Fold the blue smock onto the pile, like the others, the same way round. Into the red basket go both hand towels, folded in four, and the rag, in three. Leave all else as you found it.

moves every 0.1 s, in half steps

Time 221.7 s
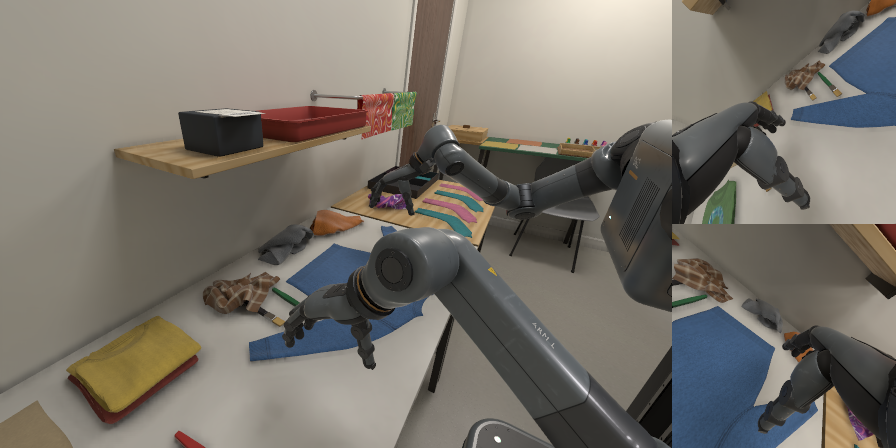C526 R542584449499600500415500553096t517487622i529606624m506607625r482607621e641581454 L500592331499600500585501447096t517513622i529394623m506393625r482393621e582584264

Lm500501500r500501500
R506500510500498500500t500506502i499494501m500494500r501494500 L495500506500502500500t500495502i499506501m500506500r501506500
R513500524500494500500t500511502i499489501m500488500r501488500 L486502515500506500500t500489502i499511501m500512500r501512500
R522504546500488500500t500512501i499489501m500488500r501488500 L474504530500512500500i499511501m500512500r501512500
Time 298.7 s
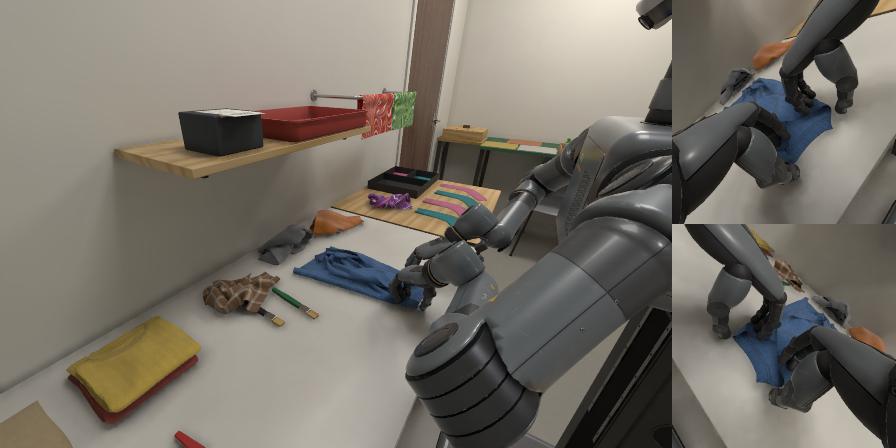C526 R565629421494599491402496518039t516519623i526574624m506574625r485575621e664572475 L553629401505599509559504419039t517481624i526426625m506425625r485425621e531565294

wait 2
L500502500
R500502500 L500504500
R500504500 L500504500
R500506500 L500504500
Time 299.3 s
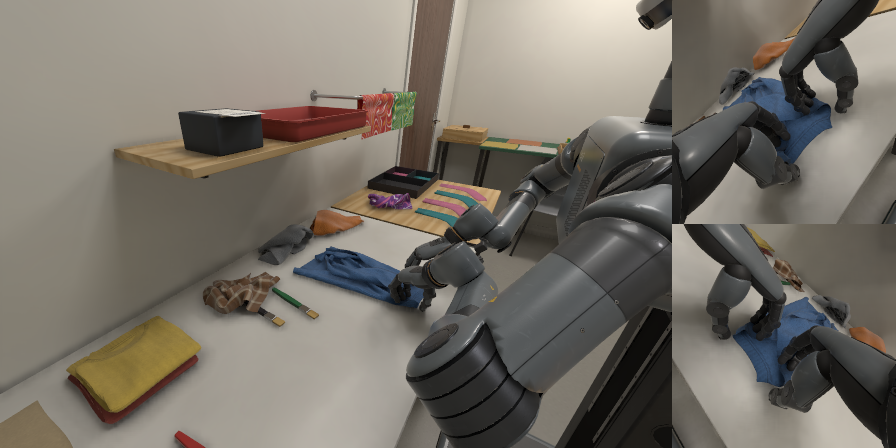C526 R565629422494599491402496518039t516519623i526574624m506574625r485575621e665572475 L553629401505599509559504419039t517481624i526426625m506425625r485425621e531565294

R500506500 L502504501
L502506501
R500504500
Rm500501500
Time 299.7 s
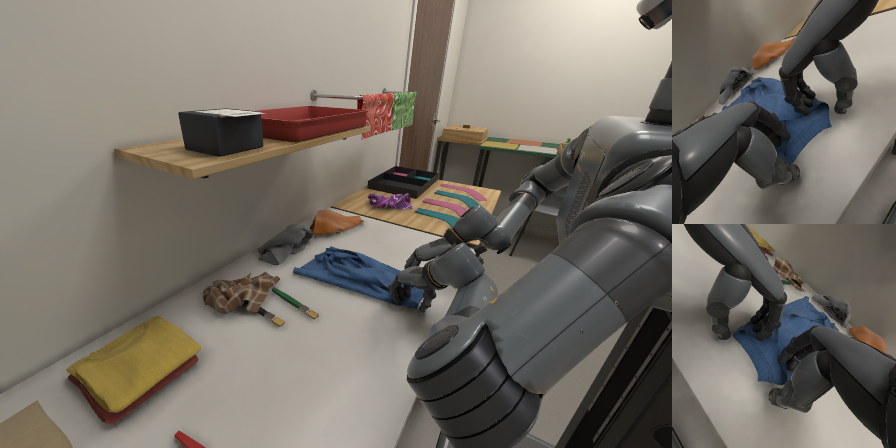C526 R565630422494599491402496518039t516519623i526574624m506574624r485575621e665572475 L553630401505599509559504419039t517481624i526426625m506426624r485425621e532566294

hold
Lm500499500
hold
Rm500501501
Rt500505500i500496500m500496500r500495500 Lt500495500i499506500m500504501r500505500
hold
Rt500505500i500496500m500495500 Lt500495500i499506500m500504500r500505500
Rt500504500i500496500m500496500r500495500 Lt500496500i499506500m500505500r500505500
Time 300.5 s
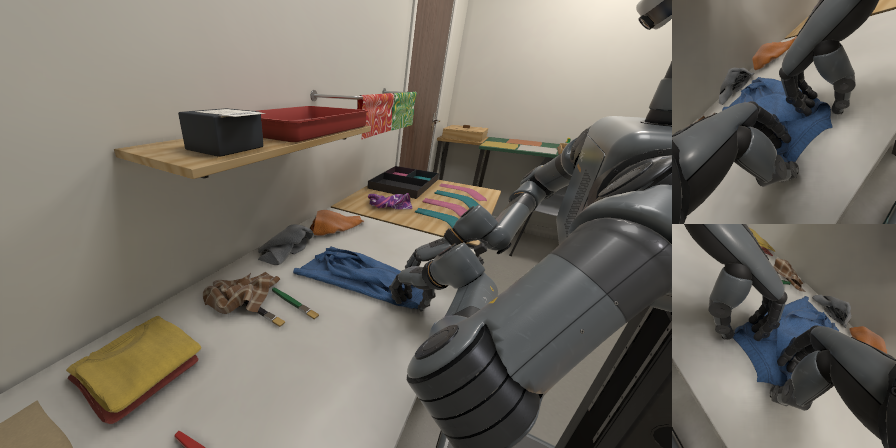C526 R565630422494599491402496518031t517523623i526571624m506571624r485571621e665573475 L553630401505599509559504419031t517477623i525431625m506429625r485429621e532566294

Rt500504500i500496500m500496500 Lt500496500i499506500m500505500r500505500
Rt500504500i500496500m500496500r500495500 L501504498t500496500i499506500m500505500r500505500
Rt500504500i500496500m500496500r500495500 Lt500496500i499507499m500505500r500505500
R500502500t500504500i500496500m500496501r500495500 Lt500496500i499507499m500505500r500505500
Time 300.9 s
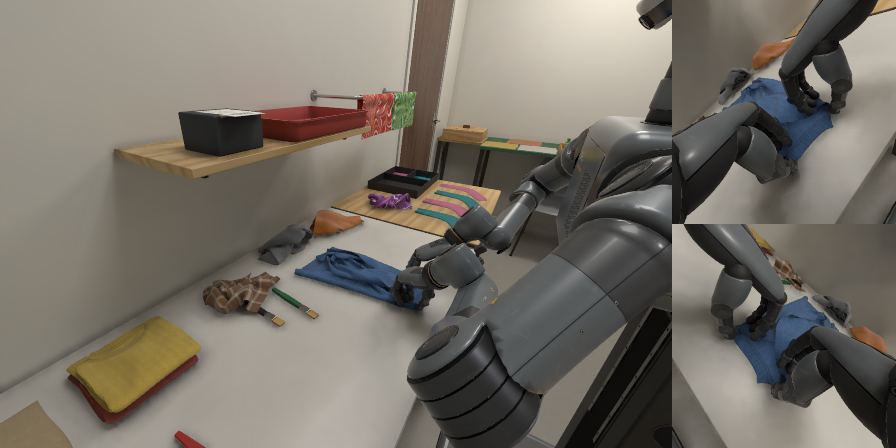C526 R565630422494599491402496518022t517528624i525566624m506566624r486566621e665573475 L553630401505599509558504419020t517473624i525439625m506434624r486435621e532566294

R500504500t500504500i500496500m500496501r500495500 L498504499t500496500i499506500m500504500r500505500
Rt500504500i500496500m500496500r500495500 L498506499t500496500i500504500m500504500r500505500
Rt500504500i500496500m500495500r500495500 Lt499495500i500505500m500504500r500506500
Rt500504500i500495500m500495500r500495500 Lt499495500i499506500m500504501r501506500
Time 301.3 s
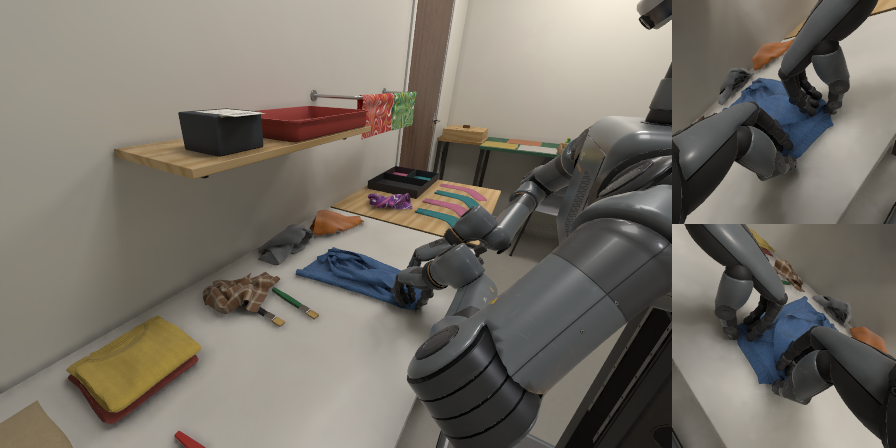C526 R564630421494599491402496518013t517532624i525561625m506562624r486560621e665573475 L553630402505599509558505419010t517468624i524445625m506439624r486441621e532566294

R500504500t500505500i500495500r500495500 Lt500495500m500504501r501506500
Rt500505500i500495500m500495500r500495500 Lt500495500i499506499m500504501r501506500
Rt500505500i500495500r501494500 Lt500495500m500505500r501506499
R502506501t500505500i499495500m500496500r501494500 L499506497t500494500m500505500r501506499
